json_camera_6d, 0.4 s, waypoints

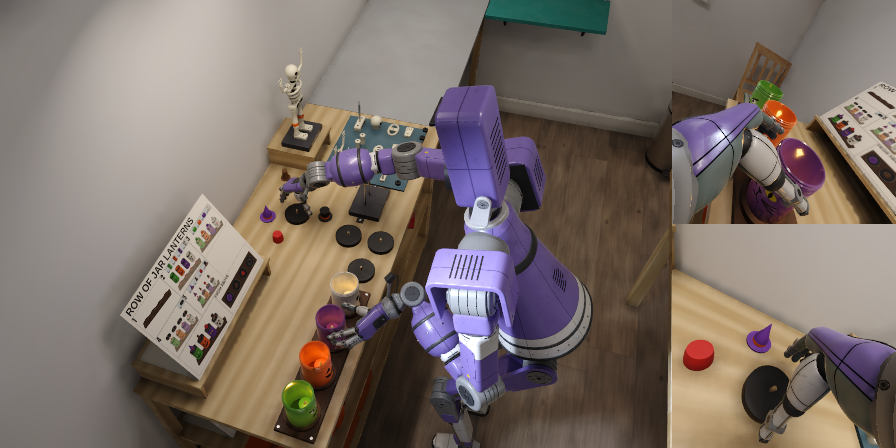R -138 -64 2012, 5 64 77, -82 -41 40, 96, tips 15 -12 123, 21 103 125, 4 105 125, -12 106 122. L 9 273 1629, -83 6 56, 34 -74 58, 96, tips 15 9 124, 21 -102 125, 4 -103 125, -12 -103 122. Base. Camera 1552, -6 -64 -77
{"right": {"position": [-0.138, -0.064, 2.012], "rotation": [-0.571, 0.650, -0.501, -0.819, -0.411, 0.400], "gripper": 0.096, "thumb": [0.015, -0.012, 0.123], "index": [0.021, 0.103, 0.125], "middle": [0.004, 0.105, 0.125], "ring": [-0.012, 0.106, 0.122]}, "left": {"position": [0.009, 0.273, 1.629], "rotation": [-0.452, -0.668, -0.591, 0.338, -0.741, 0.580], "gripper": 0.096, "thumb": [0.015, 0.009, 0.124], "index": [0.021, -0.102, 0.125], "middle": [0.004, -0.103, 0.125], "ring": [-0.012, -0.103, 0.122]}, "base": [0.000, 0.000, 0.000]}

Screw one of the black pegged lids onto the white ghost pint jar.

{"right": {"position": [-0.136, -0.041, 2.039], "rotation": [-0.571, 0.651, -0.500, -0.819, -0.412, 0.400], "gripper": 0.083, "thumb": [0.015, -0.003, 0.124], "index": [0.021, 0.093, 0.125], "middle": [0.004, 0.097, 0.125], "ring": [-0.012, 0.097, 0.122]}, "left": {"position": [0.009, 0.273, 1.629], "rotation": [-0.452, -0.668, -0.591, 0.338, -0.741, 0.580], "gripper": 0.096, "thumb": [0.015, 0.010, 0.124], "index": [0.021, -0.102, 0.126], "middle": [0.004, -0.103, 0.125], "ring": [-0.013, -0.103, 0.122]}, "base": [0.000, 0.000, 0.000]}
